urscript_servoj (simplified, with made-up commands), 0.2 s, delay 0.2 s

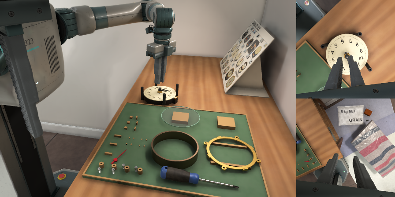R joints 150 72 -116 105 -64 115 -110, 429 -490 347, 0 1 -100, -57 -82 -1, 40. L joints 92 52 -86 126 -84 96 -138, 476 252 91, -5 2 -100, 53 85 0, 17. Torso joints 620. Base. Camera 626 -665 508, -19 86 -48, 98 21 0
right: servoj([2.6163, 1.2501, -2.0242, 1.8252, -1.1099, 2.0130, -1.9209])
right: rq_move(175)
left: servoj([1.6051, 0.9133, -1.5037, 2.1916, -1.4652, 1.6701, -2.4171])
left: rq_move(222)
set_torso([0.620])
set_base([0.000, 0.000, 0.0000])

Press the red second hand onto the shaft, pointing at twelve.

right: servoj([2.6153, 1.2515, -2.0250, 1.8275, -1.1109, 2.0113, -1.9206])
left: servoj([1.6678, 0.6954, -1.5001, 2.1990, -1.3921, 1.6376, -1.7784])
set_torso([0.621])
set_base([0.000, 0.000, -0.0003])
